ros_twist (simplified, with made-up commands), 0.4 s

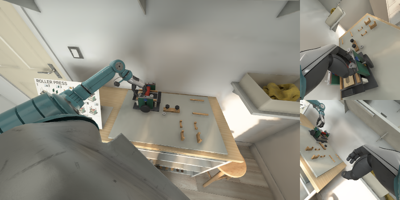R 450 -295 1164, 27 38 -88, 51 72 47, 40, tips 15 19 125, 24 74 126, 6 74 125. L 409 420 1040, 0 0 -100, -70 71 0, 16, tips 16 -31 124, 24 -60 126, 6 -62 125. Base. Head 41 47. Camera 90 52 1502, 52 45 -73, 66 -76 0

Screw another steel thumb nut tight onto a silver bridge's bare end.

right_twist: {linear: {x: 0.000, y: 0.000, z: 0.000}, angular: {x: 0.00, y: 0.00, z: 0.00}}
right_gripper: {position: 0.040}
right_thumb: {thumb_x: 0.000, thumb_y: 0.000, thumb_z: 0.000}
right_index: {index_x: 0.000, index_y: 0.000, index_z: 0.000}
right_middle: {middle_x: 0.000, middle_y: 0.000, middle_z: 0.000}
left_twist: {linear: {x: -0.001, y: 0.001, z: 0.000}, angular: {x: -0.01, y: -0.01, z: -1.43}}
left_gripper: {position: 0.001}
left_thumb: {thumb_x: 0.000, thumb_y: 0.000, thumb_z: 0.000}
left_index: {index_x: 0.000, index_y: 0.000, index_z: 0.000}
left_middle: {middle_x: 0.000, middle_y: 0.000, middle_z: 0.000}
cmd_vel: {linear: {x: 0.000, y: 0.000}, angular: {z: 0.000}}
head: {pan: 0.00, tilt: 0.00}
